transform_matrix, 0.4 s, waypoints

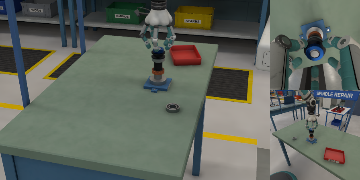R 571 -134 180, 0 0 -100, -90 -44 0, 61, tips 0 -38 146, 37 -12 146, 23 31 146, -23 31 146, -37 -12 146. Base. Camera 91 1225 724, 35 -81 -46, -92 -39 -2
matrix: 0.441 -0.898 -0.005 0.571 -0.898 -0.441 -0.001 -0.134 -0.001 0.005 -1.000 0.180; gripper: 0.061; thumb: 0.000 -0.038 0.146; index: 0.037 -0.012 0.146; middle: 0.023 0.031 0.146; ring: -0.023 0.031 0.146; little: -0.037 -0.012 0.146
base: 0.000 0.000 0.000

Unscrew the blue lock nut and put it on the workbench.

matrix: 0.286 -0.958 0.002 0.571 -0.958 -0.286 0.000 -0.134 0.001 -0.002 -1.000 0.167; gripper: 0.038; thumb: 0.000 -0.029 0.146; index: 0.026 -0.008 0.145; middle: 0.016 0.022 0.145; ring: -0.017 0.022 0.145; little: -0.026 -0.008 0.145
